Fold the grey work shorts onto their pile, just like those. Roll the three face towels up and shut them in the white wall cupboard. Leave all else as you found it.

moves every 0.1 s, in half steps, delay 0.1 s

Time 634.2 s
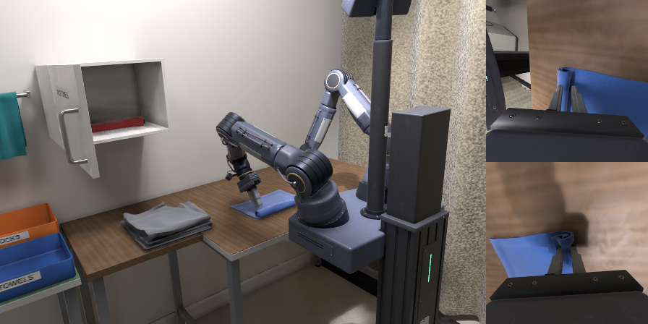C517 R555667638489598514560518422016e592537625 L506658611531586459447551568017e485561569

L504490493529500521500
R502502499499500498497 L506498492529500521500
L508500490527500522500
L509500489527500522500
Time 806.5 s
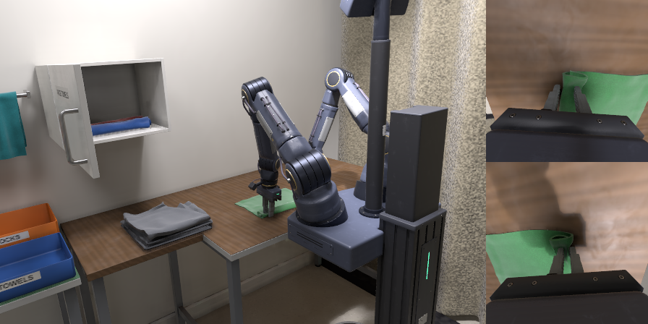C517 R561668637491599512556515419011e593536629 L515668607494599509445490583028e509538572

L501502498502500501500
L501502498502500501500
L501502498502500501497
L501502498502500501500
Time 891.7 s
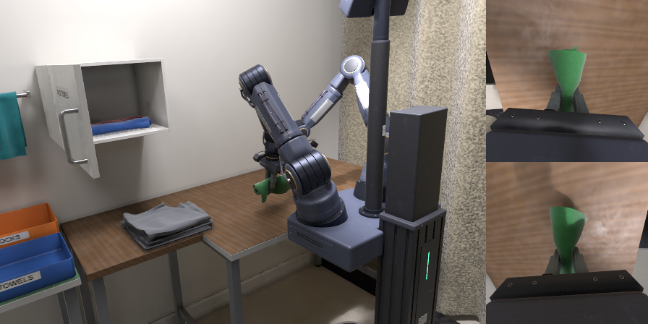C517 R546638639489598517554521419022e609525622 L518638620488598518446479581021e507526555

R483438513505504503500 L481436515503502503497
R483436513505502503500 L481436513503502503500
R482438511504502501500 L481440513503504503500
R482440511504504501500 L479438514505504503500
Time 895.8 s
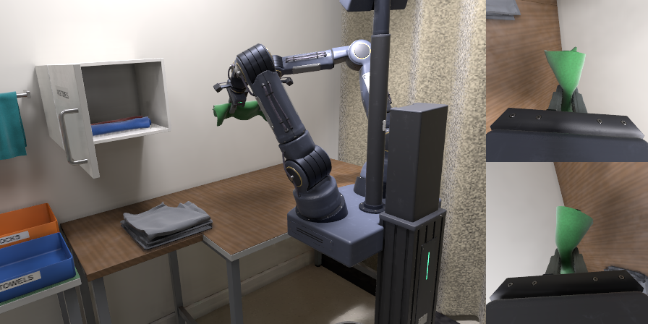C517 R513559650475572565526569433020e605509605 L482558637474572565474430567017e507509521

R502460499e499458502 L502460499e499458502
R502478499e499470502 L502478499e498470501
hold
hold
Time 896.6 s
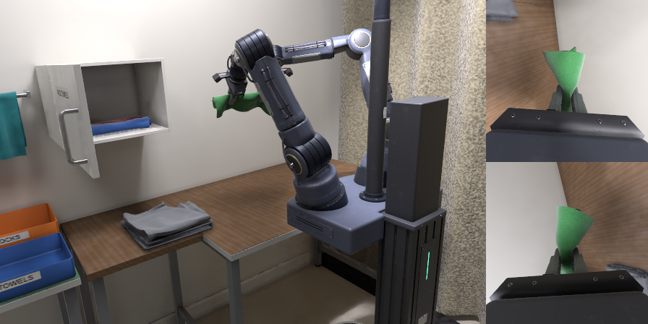C517 R513552650475572565526569433020e605503605 L482552637474572565474430567017e507503521

B500502501
B501509503
B502519507
L497498497502502499500 B502531511
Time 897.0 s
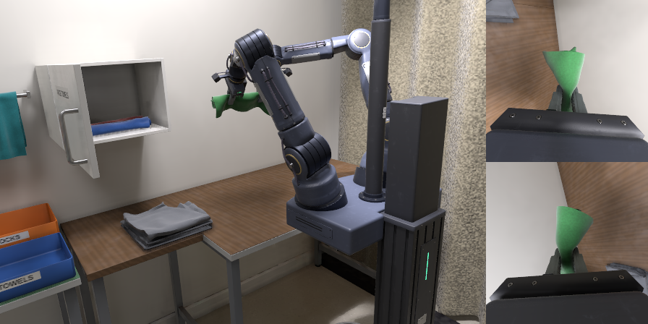C517 R509552648474572564527569433020e602503603 L479552635474572564473430567017e504503519

B502542515
B503551519
B504558522
B504563523
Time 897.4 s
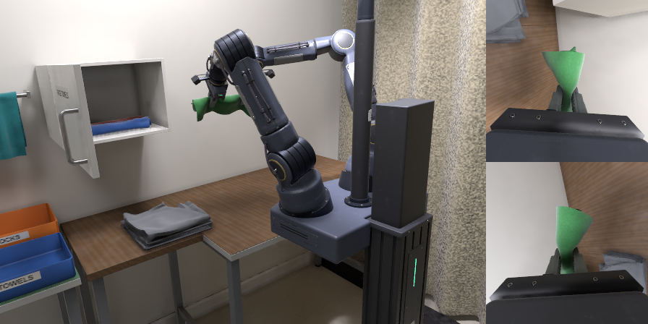C517 R486552632471572563530569435020e581503593 L456552618471572564470430565017e488503504

L504498499 B504568525
B504570526
B504571526
B504569525
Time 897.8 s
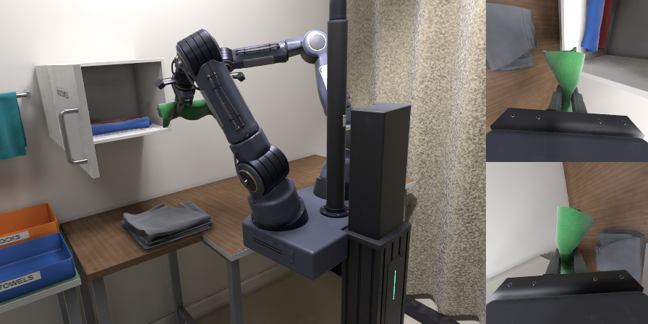C517 R455552609467572561535569437020e553503577 L426552593467571561466430563017e466503481

B504565524
B504559522
B504553519
B503544516
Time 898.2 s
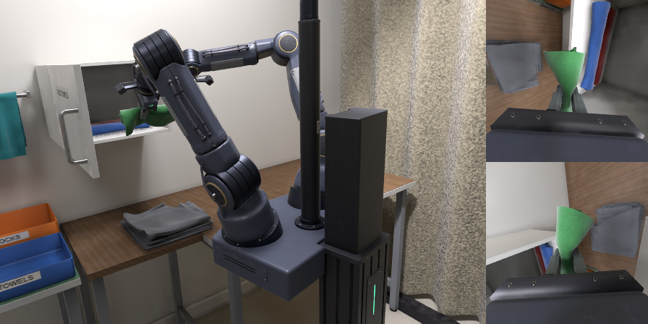C517 R429552587463572559539569439020e529503561 L401552569463571559462430560017e449503460

R504498501500500500497 B502533512
B501522509
B501510504
hold
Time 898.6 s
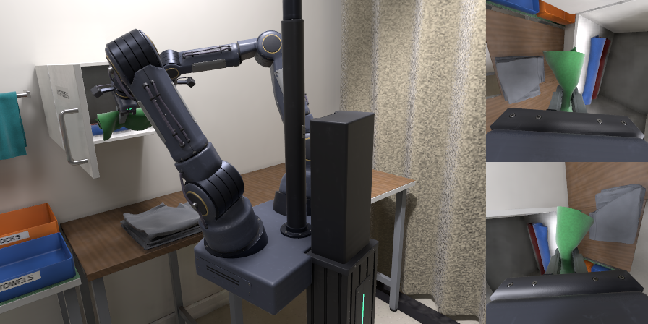C517 R419552577462572558541569441020e520503554 L392552558461571558460430559017e442503451

hold
L502498499500498500500
hold
hold
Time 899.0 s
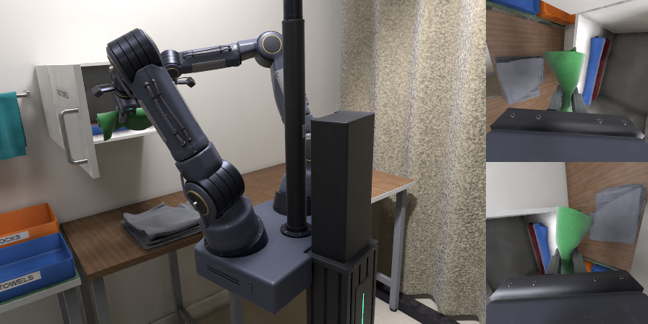C517 R419552578462572558541569440019e520503554 L392552559461571558460430559017e442503451

hold
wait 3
R490498509 L488498508
R476500517 L474500518
R465502524 L465502522
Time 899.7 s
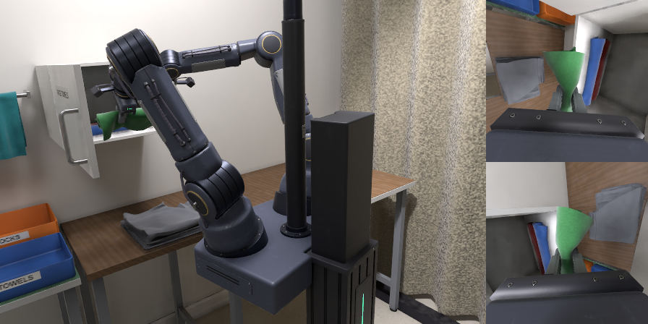C517 R418552579461572558541569440019e517504555 L390551560461571558460430559017e440503453

R467502523501500502500 L466502522
R471498522 L468500521
R471500522502498501500 L469500523
R471502524 L469502525502498501500
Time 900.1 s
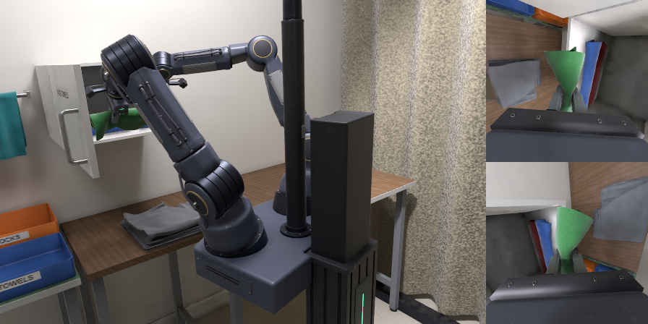C517 R411552584461572558540570441019e511507556 L383552565461572558460430559017e435506459

R472502526 L470502527
R472502526501500502500 L472502526
R472502528 L472502526
R474502528 L474504526
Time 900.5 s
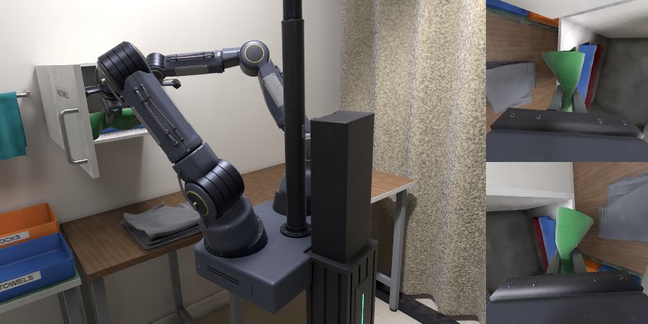C517 R404553589461571558540570441019e505510557 L376553570460571558460430558017e431509465

R476502527 L476502527
R477504529501500502500 L476502527
R477504529 L475504530502500501500
R477506529502500501500 L475506530
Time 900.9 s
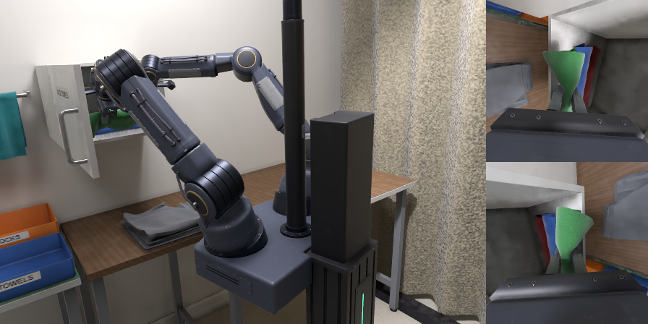C517 R398554595460571558540571441019e500515559 L370554576460571558460430558017e427513472

R477504529 L475506530502498501500
R477506531 L477504529
R477506531501500502500 L477506531
R477508531 L477508531501500502500
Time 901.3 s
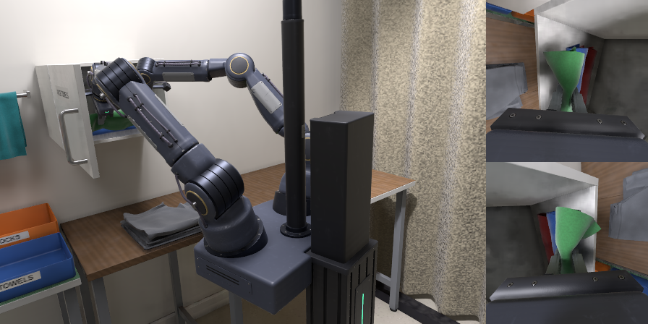C517 R393556602460570559540571442019e494520560 L365556582460570559460429558017e424518479

R479506530502500501500 L479508529
R487504520 L486504518502500501500
hold
hold
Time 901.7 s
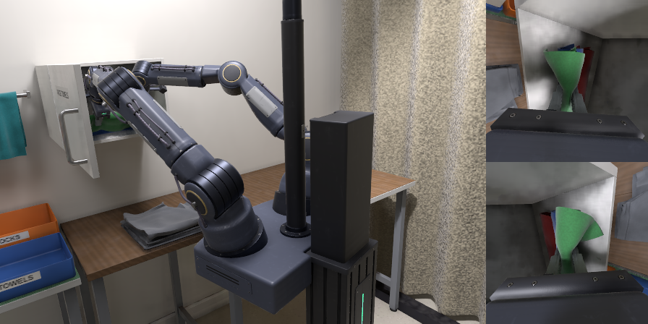C517 R388557607460570559539572443019e490524561 L360558588460570559460428557017e422522484

hold
hold
hold
R501486502505500505500 L499484504505500505500
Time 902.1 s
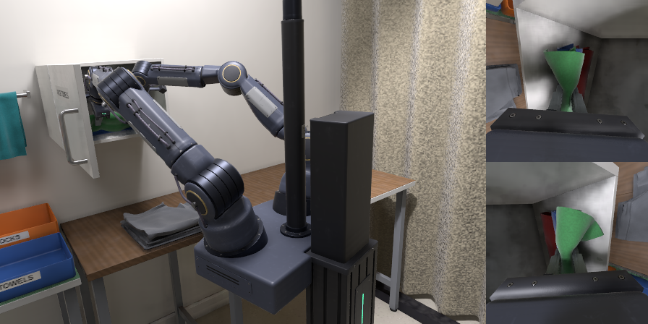C517 R389557607460569560539572443019e490524560 L361557587459569559460428557017e422522483

R498472507511498509500 L498470507510500508500
R496466509513498511500 L496464509513500511500
R495470512515500508497 L495470512515500510500
R493480512513500509500 L492478515513500509500
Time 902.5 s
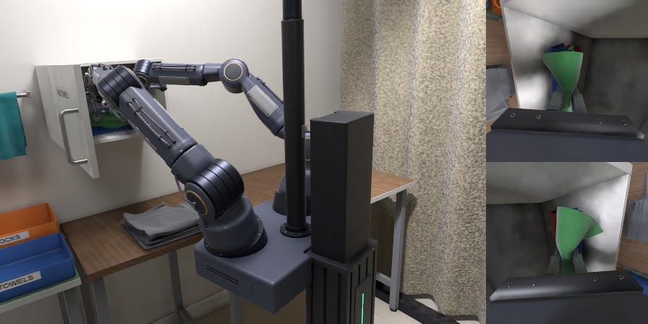C517 R387552609455561565535579449019e491522559 L359551590455561565465421551017e423521482

R491484513513500509500 L489484513512500507500
R490488517510500508500 L490488517510500508500
R488490518510500506500 L488490518510500508500
R487492522508500506500 L487490520510500506500
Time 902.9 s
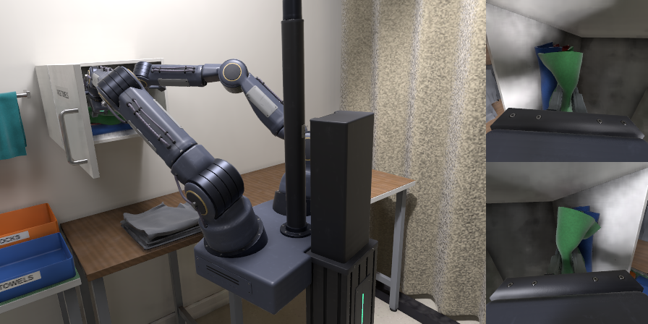C517 R384549612452554569531584456018e490522559 L356549593452554569469416545017e422522483

R487492522508500506500 L487492522510500506500
R486492525508500506500 L486494525508500506500
R486496525508500506500 L485494523508500506500
R490496517507500504500 L490496515
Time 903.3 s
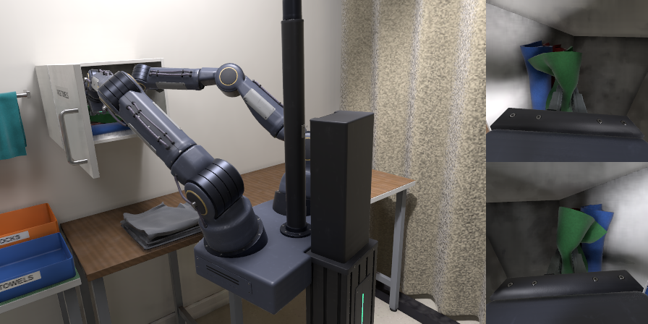C517 R381548617450548572527588460018e487526559 L353548598451549572473413540017e421525487

L497496505503498503500
hold
hold
hold
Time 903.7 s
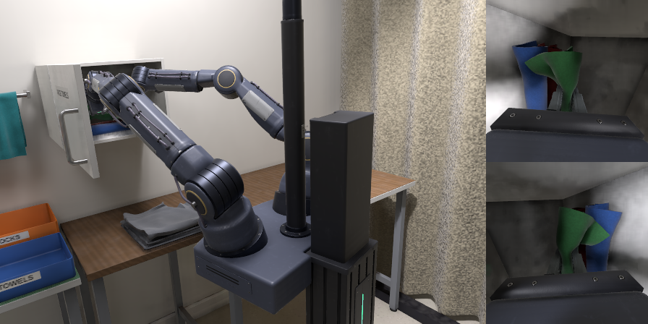C517 R380548618450547573527588462018e487526559 L352548599450547572473412539017e421526488

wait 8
R506506498498500499500 L504508499499502498500
R505516496495500497500 L505516496497502497500
R505518496493500496500 L505520495495500495500
R507516494492502494500 L507516494493500496500
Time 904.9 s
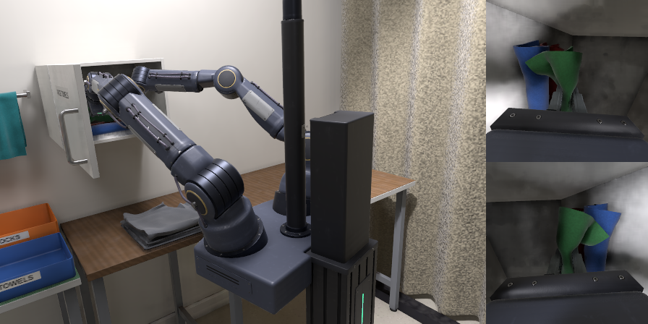C517 R380550618450549572528587460018e487527560 L352550599451549572472413540017e420526488

R511512489492502494500 L511512489493500496500
R514512484493500496500 L514510484493500496500
R518510481491500496500 L515510479492500494500
R518510481490500494500 L516510481490500494500
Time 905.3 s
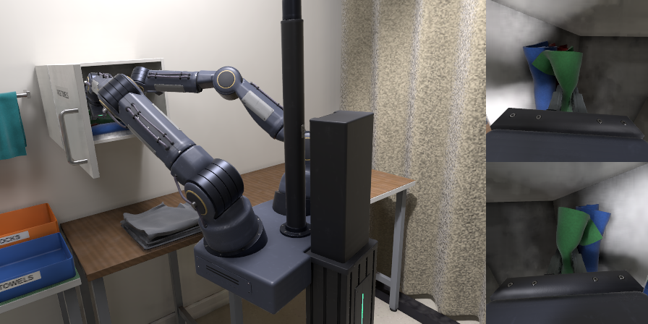C517 R382553615453555569531584455018e488526560 L354554596453555569469416545017e421525487

R516512483490500494500 L514510484490500494500
R516514483490500492500 L514512484490500494500
R514514484490500492500 L514514484490500492500
R512514484490500492500 L514514484490500492500
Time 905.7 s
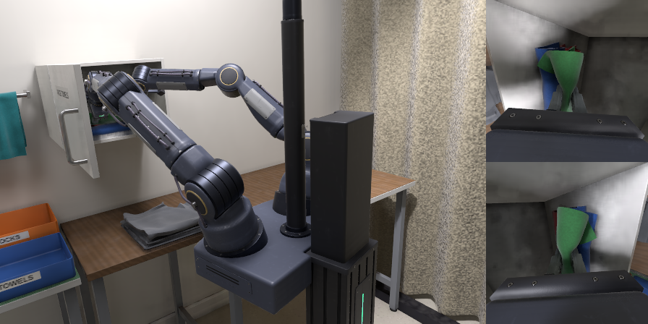C517 R385556612455562565535579449018e488525560 L357556593455561565466421551017e421524486

R513514486490500492500 L514516484490500492500
R515514486490500494500 L513514486490500492500
L510508491
R507502496498500499500
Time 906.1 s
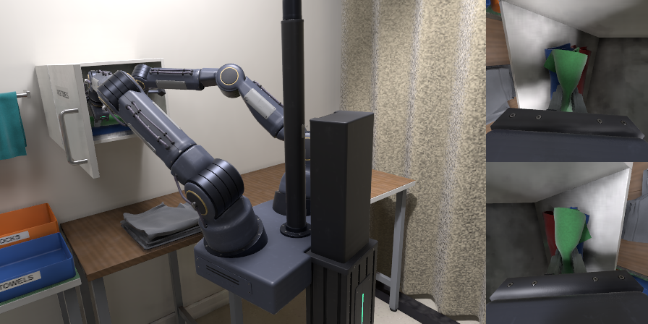C517 R387559609458568560538573444017e489525561 L359559590459568561461427556017e421524486

hold
hold
hold
R508498492498500499500 L508500490496500499500
R512500484495500497500 L512500482493500498500
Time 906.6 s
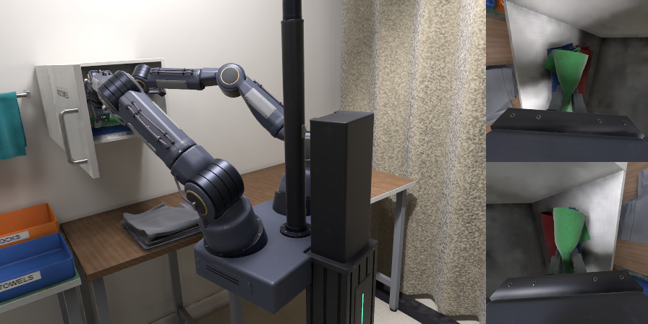C517 R387559609459568560539573444017e489525561 L359560590459568561461427556017e421524485

R514500482495500495500 L515500479493500496500
R514502484493500496500 L513500480495498495500
R513504486493500496500 L510502485493498496500
R513506486492500494500 L511504487490500494500
